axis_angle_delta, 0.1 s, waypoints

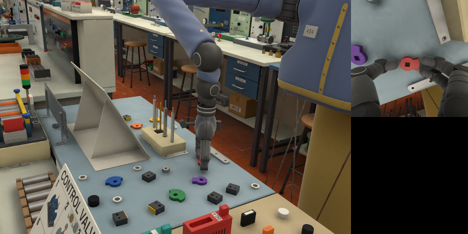R 612 -28 5, -1 0 -100, -53 -85 0, 49, tips 0 -37 160, 15 35 161, -15 35 161. Base. Camera 1208 801 567, -47 -80 -37, -87 49 3

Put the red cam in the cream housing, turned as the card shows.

position: 0.0 0.0 -0.2; rotation: -0.07 -0.16 -0.98 0.9; gripper: 4.9; thumb: 0.0 0.0 0.0; index: 0.0 0.0 0.0; middle: 0.0 0.0 0.0
base: 0.0 0.0 0.0
